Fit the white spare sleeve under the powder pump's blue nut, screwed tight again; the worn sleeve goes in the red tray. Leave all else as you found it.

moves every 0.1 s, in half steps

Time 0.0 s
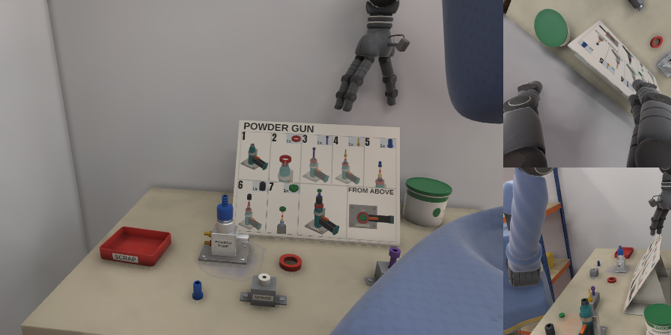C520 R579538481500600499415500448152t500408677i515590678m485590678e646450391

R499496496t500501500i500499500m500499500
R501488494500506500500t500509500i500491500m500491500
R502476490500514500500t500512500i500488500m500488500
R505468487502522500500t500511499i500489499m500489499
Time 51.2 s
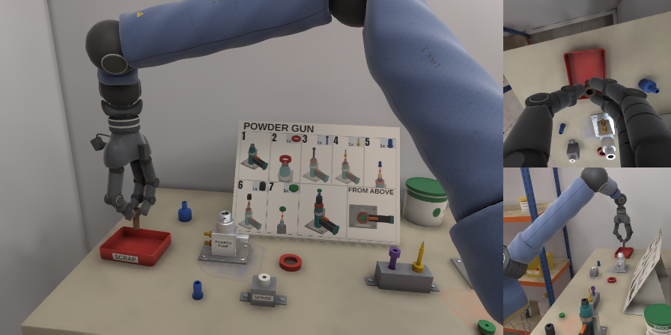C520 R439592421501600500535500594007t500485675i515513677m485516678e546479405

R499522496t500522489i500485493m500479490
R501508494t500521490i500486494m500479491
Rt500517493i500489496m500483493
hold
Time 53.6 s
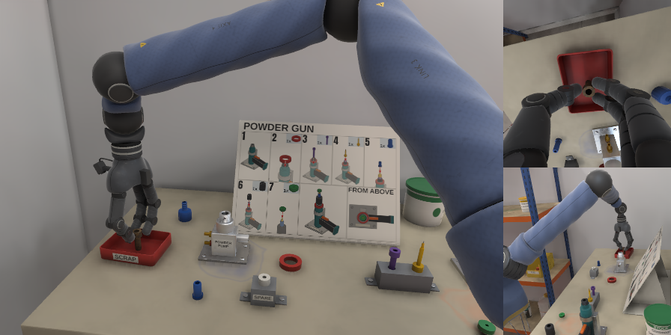C520 R438604421500600500535500594020t500478676i515519677m485522678e545485409

R503448496i500506501m500503500e503488493
R505422495e507478485
R512412492e512468480
R530410481e531464479
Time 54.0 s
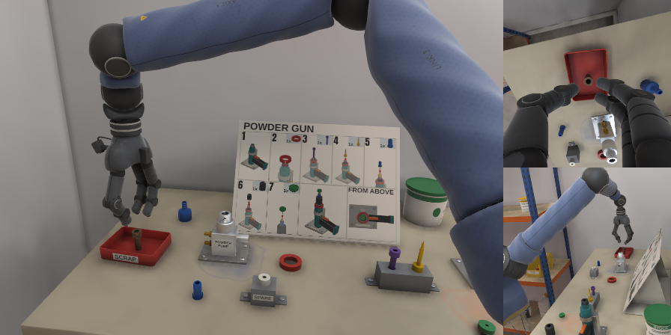C520 R439590420499600500535500594029t500474676i515525678m485525678e548479405

R553422470e553470488
R577450460e573484502
R591476453e583496512
R598494448e588506517
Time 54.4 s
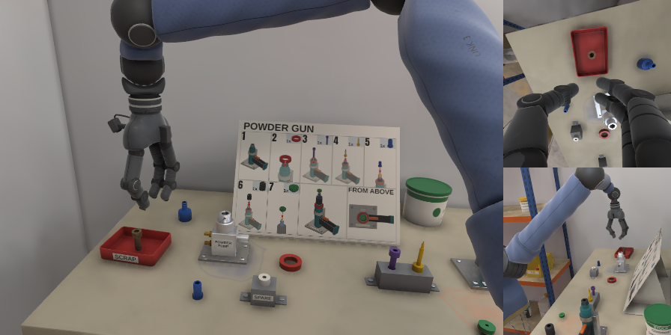C520 R454579413499600501535500594029t500474676i515525678m485525678e565474405

R598500448e586512519
R598500448e586516519
R596500447e584520517
R596500445e583524514
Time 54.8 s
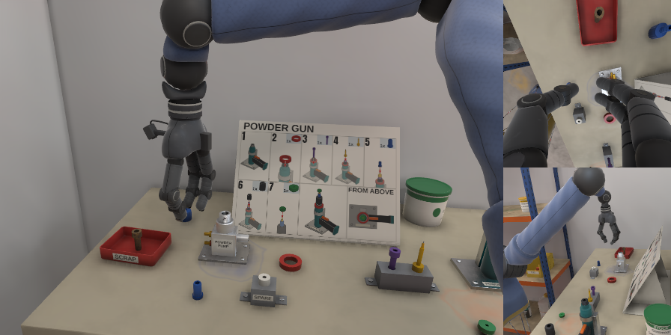C520 R475579402499600501535500594029t500474676i515525678m485525678e585477408

R596502447
R598502448
R596504447
R594514449e576546517
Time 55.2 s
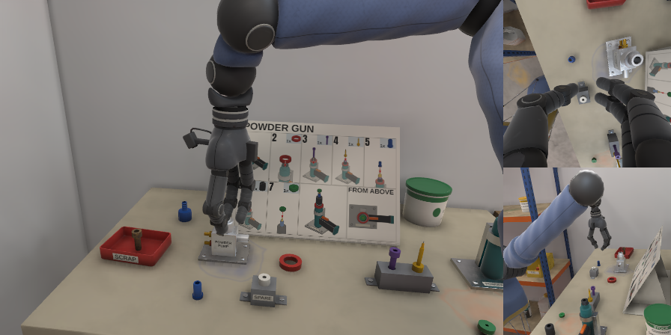C520 R496580391499600501535500594029t500474676i515525678m485525678e604482410

R587530452e568552519
R562548465e547530507
R539558477e528500491
R519550487e511484484
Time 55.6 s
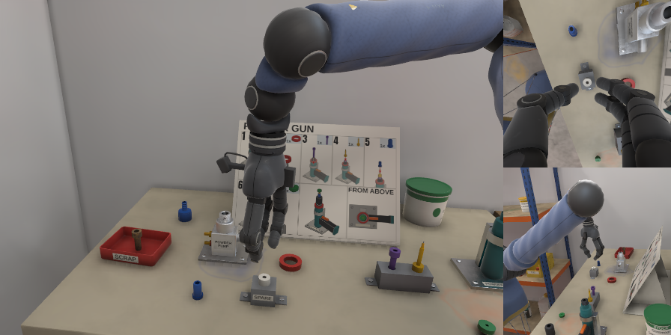C520 R509589384499600501535500594029t500474676i515525678m485525678e615487411

R507538493e505482485
R503518496e503492493
Re506502501
hold
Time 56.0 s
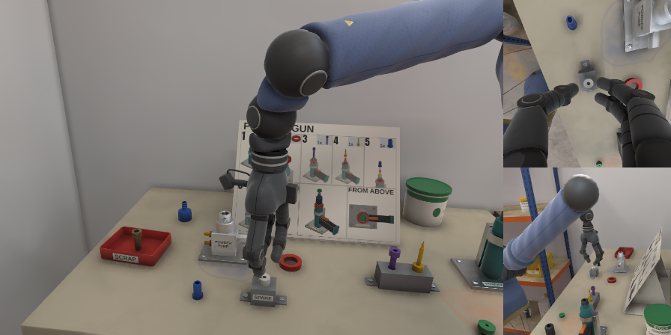C520 R510595384500600500535500594029t500474676i515525678m485525678e615483408

hold
hold
R501508496t500503500i500497500m500497500
R503520496t500505499i500495499m500496499
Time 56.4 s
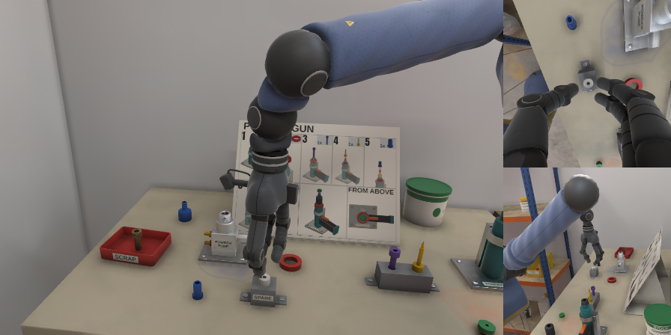C520 R511596383500600500535500594028t500474676i515525678m485524678e614484408

R502526498t500502500i500497500m500498500
R500524498t500506498i500494498m500495499
R501524496t500499500i500501500m500501500
R501522496t500499501m500501501
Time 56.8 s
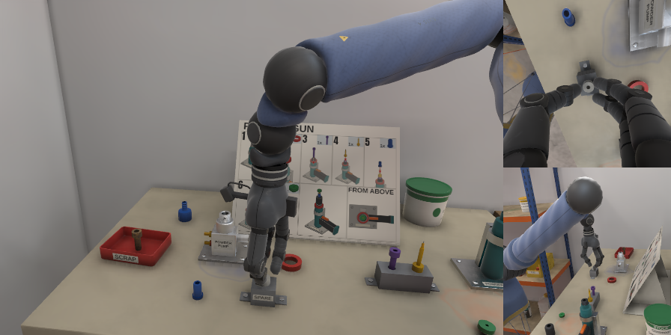C520 R511602384500600500535500594018t500479675i515519677m485520677e613486410

R500516498
R500510498
hold
hold
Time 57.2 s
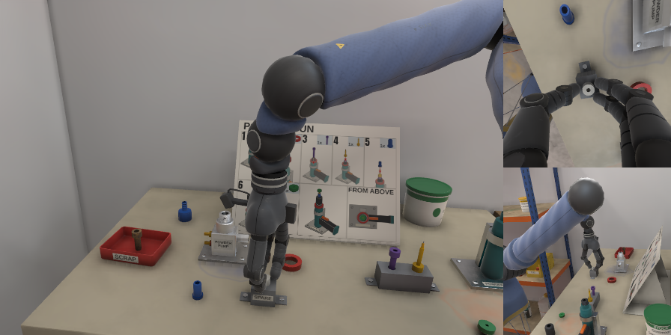C520 R511604384500600500535499594023t500477677i515522678m485522678e612487411

Rt500505500i500496500m500496500
hold
Rt500505500
Rt500505500i500496501m500496501
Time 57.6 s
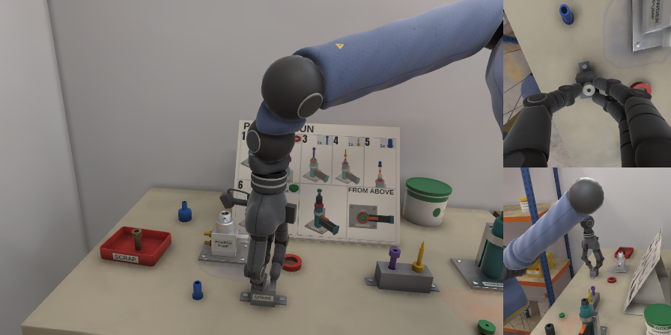C520 R511604384500600501535499594016t500481677i515519677m485520677e611487411

Rt500502500
Rt500500499i500496501m500496501
Rt500500499i500494500m500495500
Rm500494500
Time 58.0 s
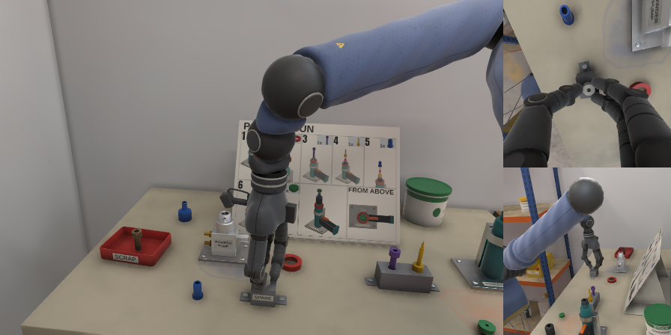C520 R511604384500600501535499594013t500481677i515516679m485517678e612486411

Rt500502499i500498499m500498499
Rt500508497i500496498m500497498
Rt500512496i500494497m500494497
Rt500513495i500492497m500492497
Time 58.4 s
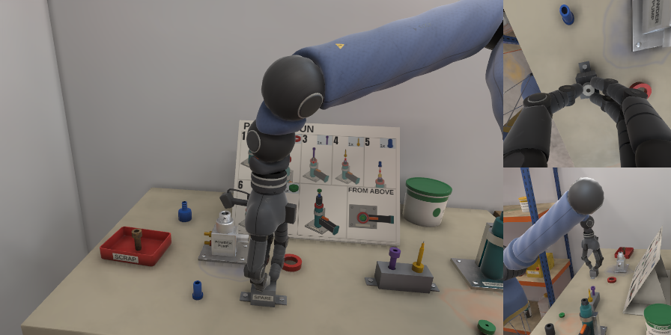C520 R511604384500600501535499594011t500482676i515514678m485516677e612487411

R503494496
R502482498
R502470498
R501464496
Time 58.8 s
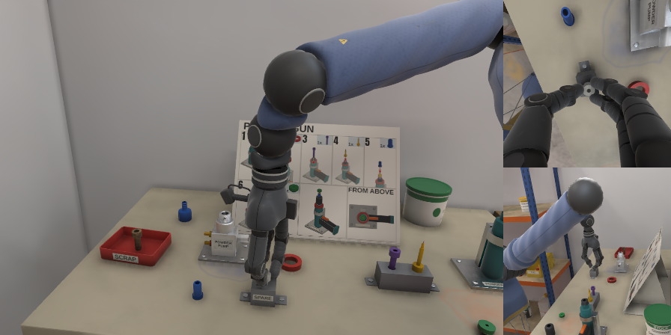C520 R511601384500600500535500594009t500483676i515514678m485516677e613486410

R501456496e514478478
R498442498e519452457
R498426498e521450453
R498410500e522460460
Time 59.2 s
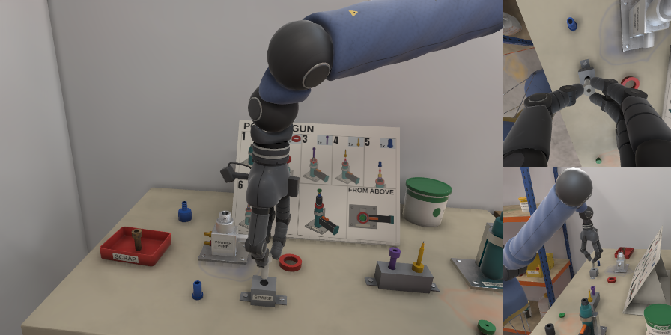C520 R511589384500600500535500594009t500483676i515514678m485516677e617477402

R491412517e512468468
R475424544
R461448566
R452474578
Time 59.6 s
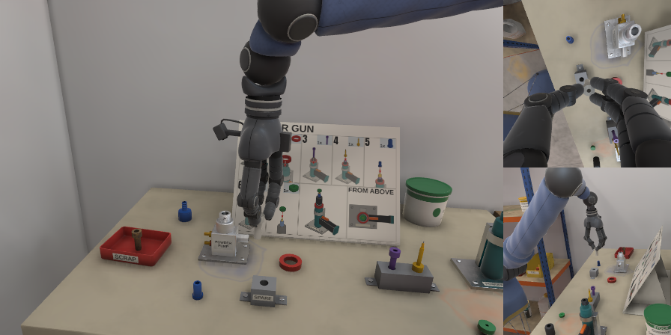C520 R506574392500600500535500594009t500483676i515514678m485516677e615470396

R449492584
R450498588
R454498581502500500500
R458498571
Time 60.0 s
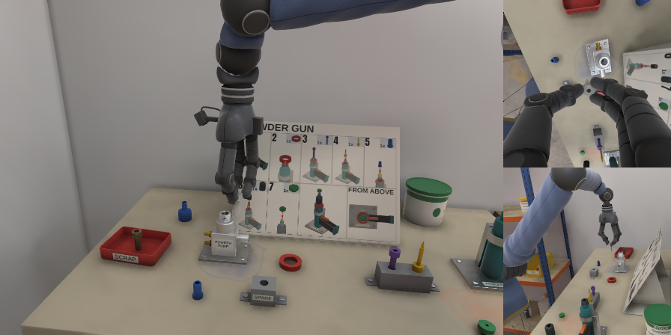C520 R494573413500600499535501594009t500483676i515514678m485516677e601466397

R467498555
R476498538
R487498524
R494498509
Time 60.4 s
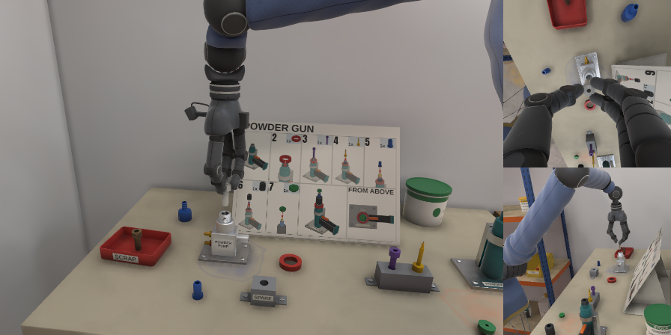C520 R489573421500600499535501594009t500483676i515514678m485516677e596466397

hold
hold
hold
hold
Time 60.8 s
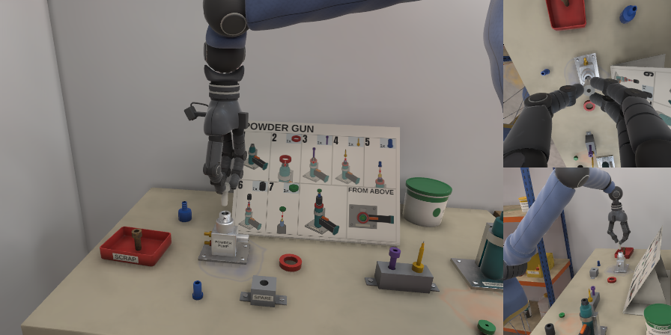C520 R489573421500600500535500594009t500483676i515514678m485516677e596466397

R501504496504500499500
R501510496507500497500
R499510496507500497500
R499508496504500499500
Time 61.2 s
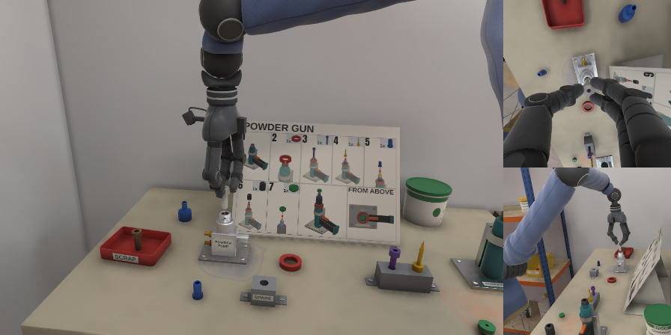C520 R488576421502600504535496594009t500483676i515514678m485516677e595465397

R501508496
R503508496e499516514
R500508498
R500510498
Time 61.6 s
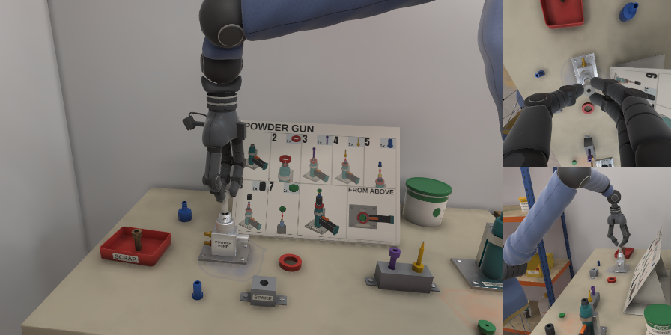C520 R489578421502600504535496594009t500483676i515514678m485516677e594467398

R501508496
R501508496
hold
hold
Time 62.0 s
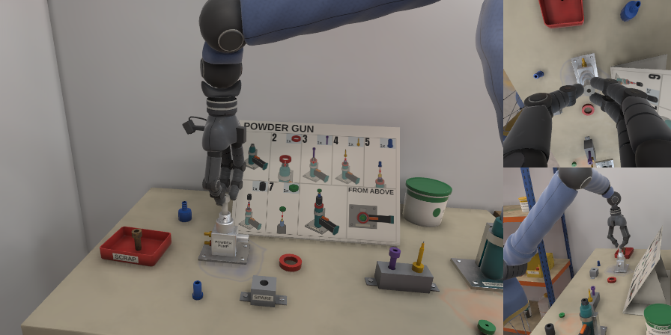C520 R489580421502600504535496594009t500483676i515514678m485516677e594468399

hold
R501508496
R501518496
R500524498
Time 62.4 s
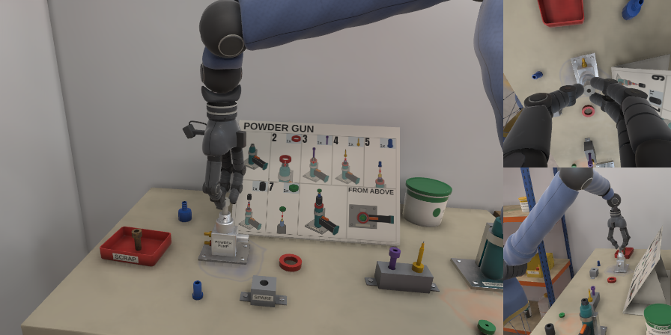C520 R489583420502600504535496594009t500483676i515514678m485516677e594469400

R500522498
R500520498
R501516496
R501510496
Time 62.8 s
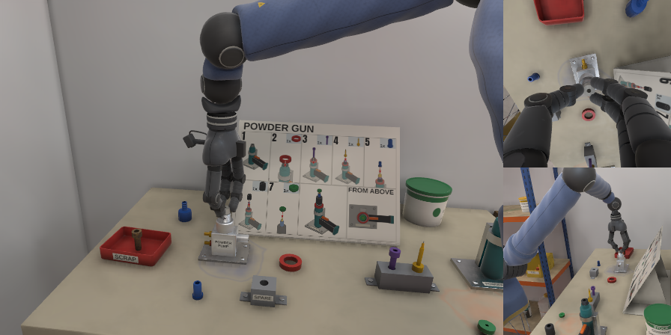C520 R489588421502600504535496594009t500483676i515514678m485516677e593471402

hold
hold
R500496498t500505498i500496499m500496499
Rt500499500i500499500m500499500
R500496498t500498500i500501500m500501500
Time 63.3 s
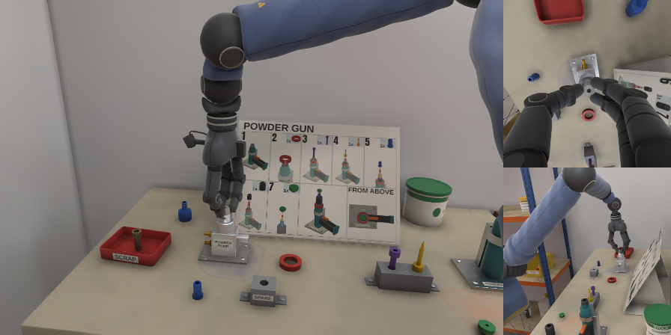C520 R489588421502600504535496594010t500482676i515515678m485516678e593471402

Rt500498500i500503500m500503500
Rt500497500i500504500m500504500
R501492496t500492500i500510500m500509500
R501476496t500484500i500517500m500517500
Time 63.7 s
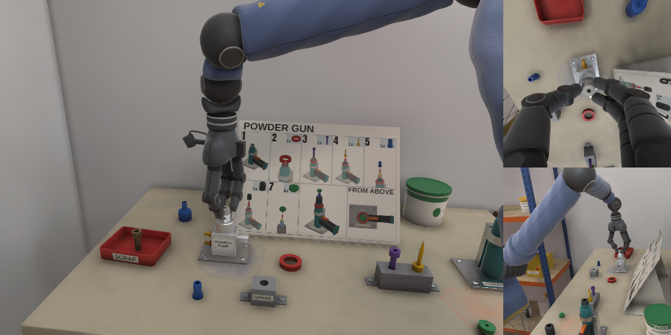C520 R488587421502600504535496594019t500478676i515519678m485521678e593471402

R498460500t500485500i500516500
R486454518500502500500
R470460539500506500500
R452478558500512500500
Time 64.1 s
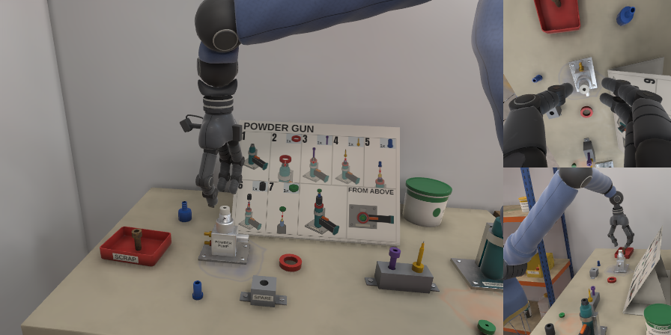C520 R485579425501600504537496593049t500463676i515535678m485535678e590467399

R441492572498516502500e432512515
R440500578498518502500e427520520
R440500578500518502500
R441500574500518502500
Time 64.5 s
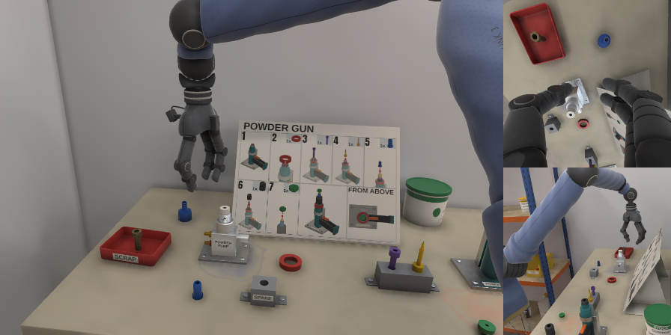C520 R472579442502600501548498588050t500463676i515535678m485535678e574469401

R441504572500518502500
R445522571502518502500
R454542560501518504500
R470556541e461550535
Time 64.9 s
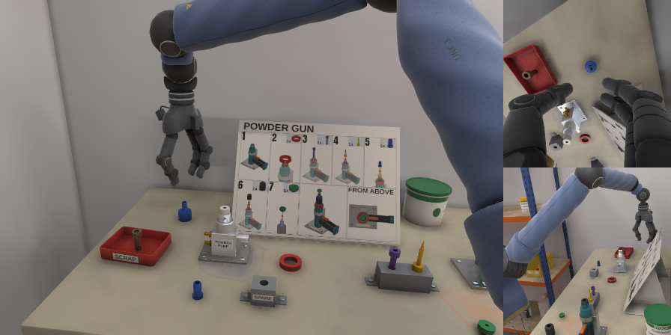C520 R460584457501600499560500580050t500463676i515535678m485535678e558474404

R486558522502504502500e479546533
R495548507e489536526
R498532498
R501516496
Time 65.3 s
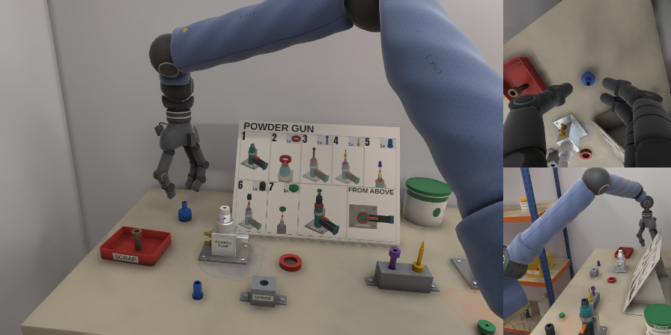C520 R458595460500600500561500579050t500463676i515535678m485535678e555481408

hold
hold
hold
hold
R502512498t500502500i500498500m500499500
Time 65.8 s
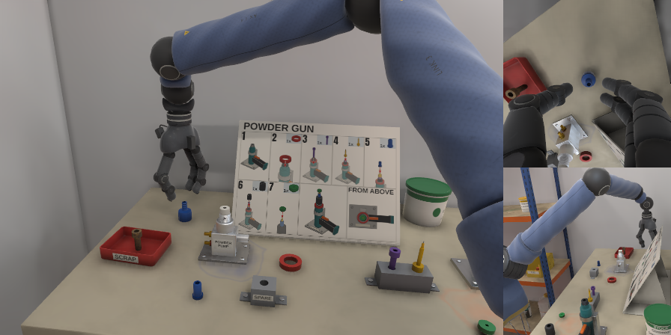C520 R458596460500600500561500579050t500463676i515535678m485535678e555481409

R502528498t500511498i500491499m500492499
R502538498t500502500i500498500m500498500
R500538498t500512497i500490498m500490498
R501538496t500497502i500502501m500501501
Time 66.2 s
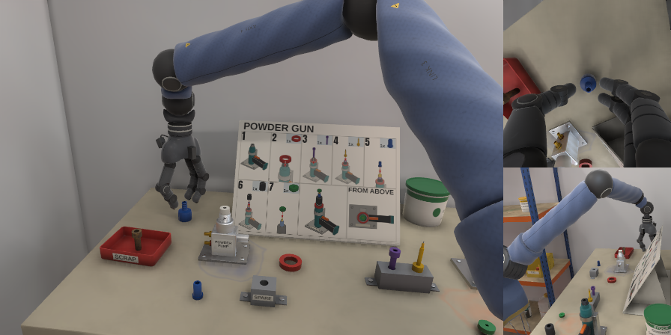C520 R458604460500600500561500579038t500470675i515530677m485531677e555484411

R501536496
R502534498t500494502i500504501
R502528498i500502500
R501514496
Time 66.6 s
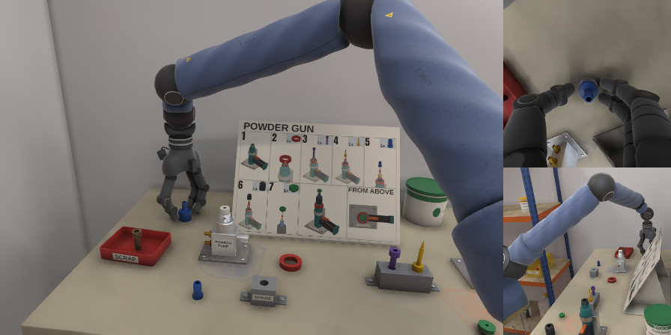C520 R458612460500600500561500579042t500467677i515532678m485532678e554488413

hold
R500494498
hold
hold
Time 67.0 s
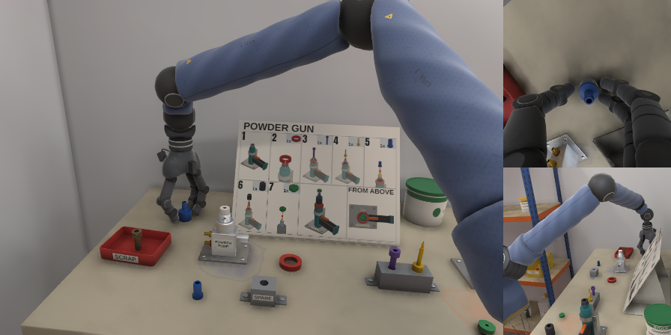C520 R458612460500600500561500579043t500467677i515532678m485532678e554488414

hold
Rt500506500i500495500m500495500
hold
Rt500506500i500495500m500495500
Rt500506500i500495500m500494500
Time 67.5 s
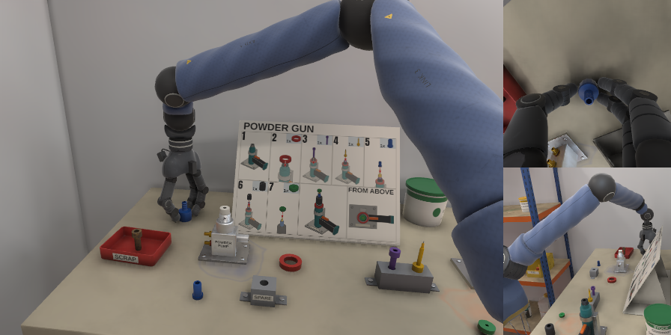C520 R458612460500600500561500579033t500472677i515528678m485527678e554488414

Rt500505500i500495500m500495500
Rt500501500i500495500m500499500
Ri500495500
Rt500508498i500496499m500494498
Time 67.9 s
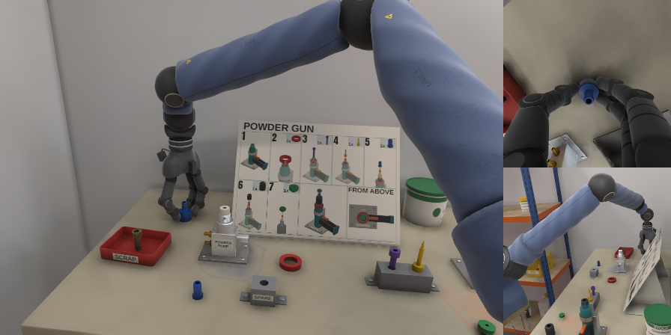C520 R458612460500600500561500579029t500473677i515523679m485526679e554488414

Rt500519493i500490496m500486495
Rt500524490i500486494m500482494
R501484496t500521491i500485494e497508506
R501462496m500482494
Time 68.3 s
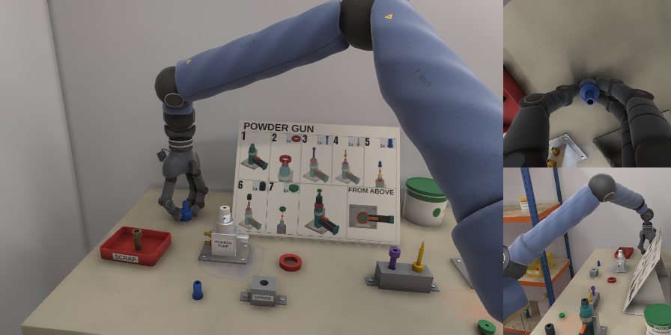C520 R458612460500600500561500579025t500477676i515523678m485525678e555488414

R503438496t500520492i500484495m500481494
R503418496t500521492
R501404496500496498500
R503398494500492498500t500522491i500483494m500480493e490460467
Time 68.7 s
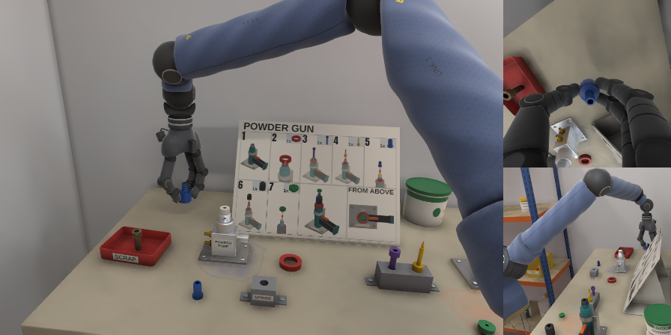C520 R458596460500600500560500580025t500477676i515523678m485525678e556480408

R512400482500490500500t500524490i500481493m500479493e506462471
R530412463500490500500t500526488i500479492m500477491
R546432444500490498500t500528487i500478491m500475491
R559462428500490498500
